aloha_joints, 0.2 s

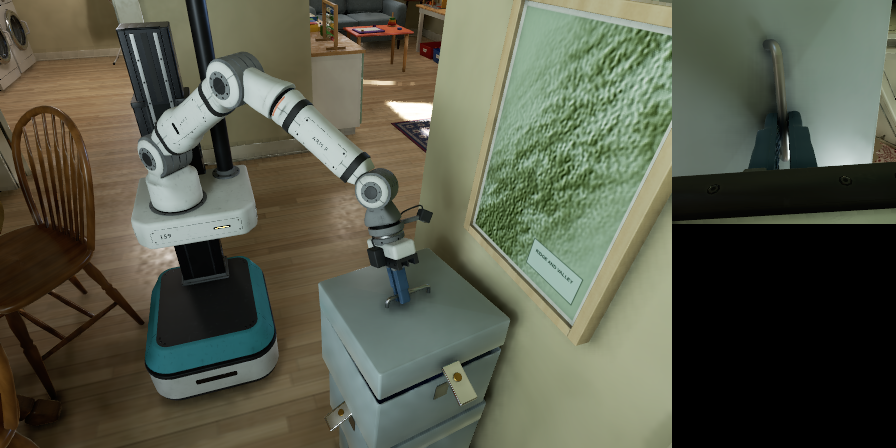R joints -40 47 72 -19 37 -46, 663 454 791, 45 12 -89, 88 14 46, 8. Torso joints 326. Camera 1188 163 1385, -78 23 -58, 28 96 0
[-0.704, 0.825, 1.264, -0.336, 0.637, -0.805, 0.07, 0.326]

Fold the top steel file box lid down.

[-0.698, 0.839, 1.246, -0.329, 0.644, -0.816, 0.05, 0.326]
